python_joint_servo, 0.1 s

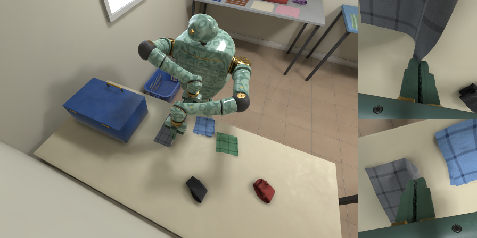R joints 132 -1 -111 110 136 -77 -60, 365 42 140, 0 -4 -100, 0 100 -4, 2. L joints 110 16 -100 83 112 -89 -85, 602 38 127, 24 -6 -97, 0 100 -6, 2. Torso joints 228. Base. Camera 990 243 960, -51 -23 -83, -42 91 1
right.servo_j([2.310, -0.009, -1.932, 1.912, 2.365, -1.342, -1.042])
right.gripper.move(0.002)
left.servo_j([1.924, 0.276, -1.743, 1.444, 1.958, -1.551, -1.485])
left.gripper.move(0.002)
torso.move(0.228)
base.move(0.000, 0.000, 0.000)

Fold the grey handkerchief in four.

right.servo_j([2.270, -0.027, -1.935, 1.899, 2.306, -1.298, -1.034])
right.gripper.move(0.000)
left.servo_j([1.914, 0.284, -1.768, 1.454, 1.938, -1.566, -1.479])
left.gripper.move(0.000)
